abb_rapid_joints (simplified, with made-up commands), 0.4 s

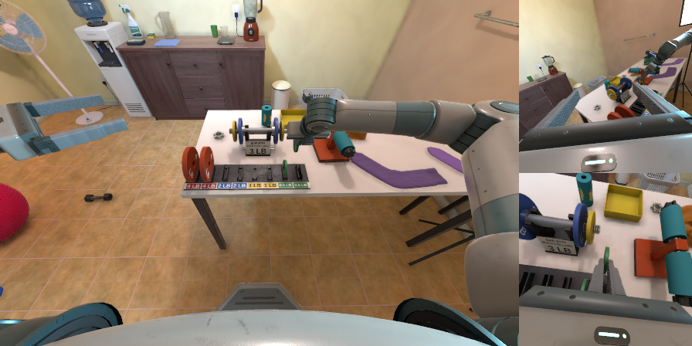R joints 88 39 -93 118 -128 82 83, 667 -159 119, 57 0 -82, 0 -100 0, 9. L joints -1 58 35 131 -78 56 -17, 511 357 349, 72 -67 -16, -69 -72 -6, 128. Torso joints 659. Base. Camera 131 0 573, 64 -1 -77, -1 -100 0
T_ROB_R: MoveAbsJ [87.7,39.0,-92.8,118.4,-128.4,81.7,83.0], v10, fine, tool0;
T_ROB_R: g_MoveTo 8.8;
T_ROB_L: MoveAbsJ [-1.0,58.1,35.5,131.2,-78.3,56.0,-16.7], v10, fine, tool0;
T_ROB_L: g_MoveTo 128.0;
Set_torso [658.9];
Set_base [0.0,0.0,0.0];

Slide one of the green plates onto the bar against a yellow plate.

T_ROB_R: MoveAbsJ [87.8,34.7,-92.5,103.0,-127.3,74.6,74.4], v200, fine, tool0;
T_ROB_R: g_MoveTo 0.4;
T_ROB_L: MoveAbsJ [-1.0,58.1,35.7,131.2,-78.3,56.1,-16.7], v10, fine, tool0;
Set_base [-0.1,0.0,0.0];
